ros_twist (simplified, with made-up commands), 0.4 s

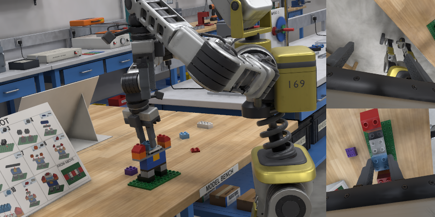R 378 -85 132, -12 -17 -98, -83 55 0, 30. L 310 290 380, 0 0 -100, 0 -100 0, 110. Base. Camera 144 1558 628, 10 -97 -23, -99 -9 -8

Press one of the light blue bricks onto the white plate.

right_twist: {linear: {x: 0.000, y: 0.001, z: -0.010}, angular: {x: 0.00, y: 0.00, z: 0.00}}
right_gripper: {position: 0.021}
left_twist: {linear: {x: 0.000, y: 0.000, z: 0.000}, angular: {x: 0.00, y: 0.00, z: 0.00}}
left_gripper: {position: 0.110}
cmd_vel: {linear: {x: 0.000, y: 0.000}, angular: {z: 0.000}}
